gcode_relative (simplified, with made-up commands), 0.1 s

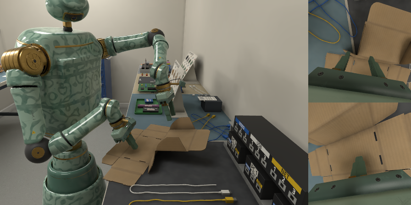R 398 -50 835, 42 24 -88, -2 -96 -27, 0. L 520 92 943, 30 -2 -95, -1 -100 1, 56. Base. Camera 748 -819 1340, -30 89 -34, 94 33 2

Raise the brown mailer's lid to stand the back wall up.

T1 G91 G1 X1.4 Y-1.2 Z-5.2 A0.0 B0.0 C0.0 S0.3
T2 G91 G1 X10.3 Y0.9 Z-18.6 A0.1 B1.5 C0.0 S55.8
